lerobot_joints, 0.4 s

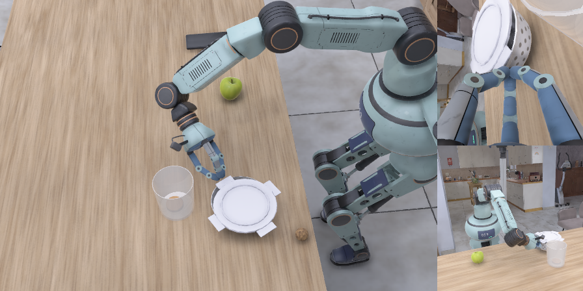R joints -4 61 58 51 89 46, 513 239 832, -43 75 -50, 24 -44 -87, 0, tips 0 -8 148, 7 4 148, -7 4 148. Torso joints 212. Camera 538 1136 2040, -2 -64 -77, -100 8 -4
{"j1.pos": -4.3, "j2.pos": 60.6, "j3.pos": 57.8, "j4.pos": 50.9, "j5.pos": 88.6, "j6.pos": 45.8, "grip.pos": 0, "thumb_x.pos": 0.0, "thumb_y.pos": -8.4, "thumb_z.pos": 147.5, "index_x.pos": 6.7, "index_y.pos": 3.5, "index_z.pos": 147.9, "middle_x.pos": -6.7, "middle_y.pos": 3.7, "middle_z.pos": 147.9, "t1.pos": 212.0}

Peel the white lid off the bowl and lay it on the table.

{"j1.pos": -4.2, "j2.pos": 60.5, "j3.pos": 58.0, "j4.pos": 50.9, "j5.pos": 88.6, "j6.pos": 45.7, "grip.pos": 29, "thumb_x.pos": 0.0, "thumb_y.pos": 17.5, "thumb_z.pos": 129.0, "index_x.pos": -26.8, "index_y.pos": -15.4, "index_z.pos": 117.1, "middle_x.pos": 26.9, "middle_y.pos": -16.3, "middle_z.pos": 117.1, "t1.pos": 212.0}
